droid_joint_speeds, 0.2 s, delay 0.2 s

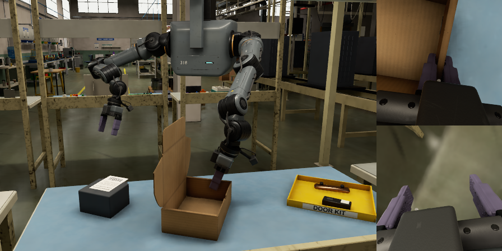R joints 24 68 -41 127 -83 -44 158, 377 -352 131, 32 -13 -94, -39 -92 0, 94. L joints 76 13 -119 22 -52 41 29, 655 242 58, 3 -34 -94, -100 -7 0, 13. Torso joints 507. Base. Camera 1676 500 513, -92 -32 -23, -33 95 0

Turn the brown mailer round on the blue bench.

[0.02, -0.01, 0.00, -0.01, -0.02, 0.00, 0.00, 0.00, -0.25, 0.56, 0.81, 1.31, 0.03, -1.24, 1.10, 0.91, -0.002, 0.000, 0.000, 0.00]
